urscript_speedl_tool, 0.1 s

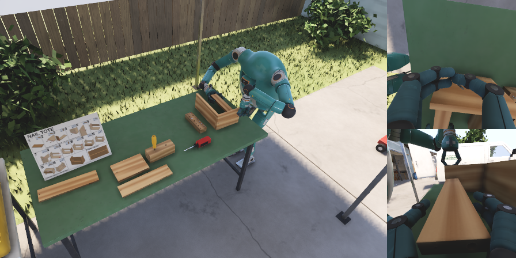R 271 1291 1753, 51 1 -86, -86 0 -51, 82, tips 0 -50 146, 12 49 147, -12 49 146. L 427 1231 1485, 0 100 0, -80 0 -60, 0, tips 0 9 129, 12 -3 129, -12 -6 131. Base. Camera 1359, 3 68 73, 100 -5 0

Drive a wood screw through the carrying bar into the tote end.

speedl(in_tool([0.000, 0.000, 0.000, 0.00, 0.00, 0.00]), a=5) # right
rq_move(89) # right
set_thumb([0.000, 0.000, 0.000]) # right
set_index([0.000, 0.000, 0.000]) # right
set_middle([0.000, 0.000, 0.000]) # right
speedl(in_tool([-0.026, 0.030, -0.131, 0.00, 0.00, 0.00]), a=5) # left
rq_move(254) # left
set_thumb([0.000, 0.000, 0.000]) # left
set_index([0.000, 0.000, 0.000]) # left
set_middle([0.000, 0.000, 0.000]) # left
set_base([0.000, 0.000, 0.00])
